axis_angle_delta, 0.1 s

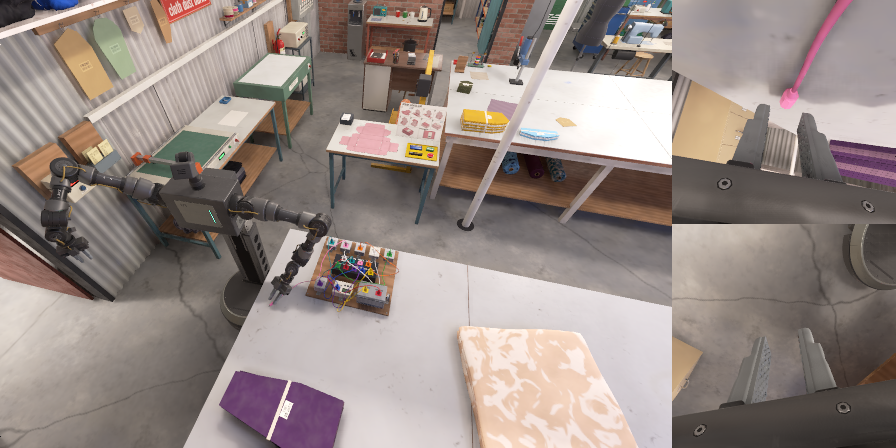R 437 -501 1173, 1 1 -100, -71 71 0, 27. L 352 415 914, 66 -41 -63, 53 85 0, 27. Base. Camera 1012 918 2391, -65 -14 -75, -20 98 -1

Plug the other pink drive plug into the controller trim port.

right position: 0.0 0.0 0.0
left position: 0.5 -0.3 -1.5; rotation: 0.62 0.60 0.50 0.1; gripper: 0.0
base: 0.0 0.0 0.0
